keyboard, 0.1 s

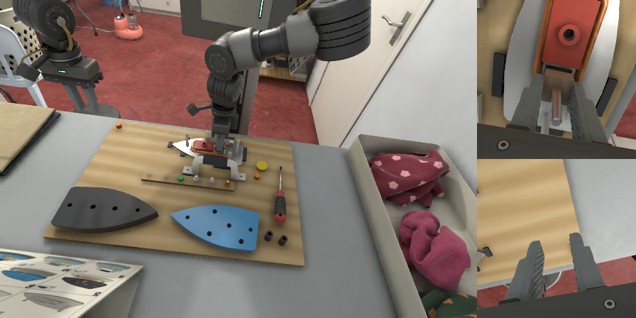R -341 403 492, 0 100 0, -99 0 12, 28. L 2 534 526, 0 100 0, 7 0 100, 27. Camera 1367, 8 75 65, 99 -11 0

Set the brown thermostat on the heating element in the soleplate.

L> f2 x6
